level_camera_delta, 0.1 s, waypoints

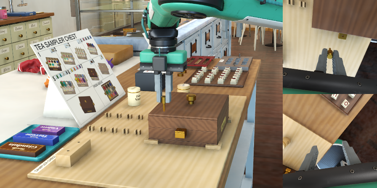R 340 220 1659, 0 100 0, 89 0 45, 55. L 48 298 1070, -1 100 0, 95 1 -31, 13. Base. Camera 451, -1 26 97, 100 3 0

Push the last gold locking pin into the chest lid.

R500500500500500499500 L526509507500500499487 B500501500
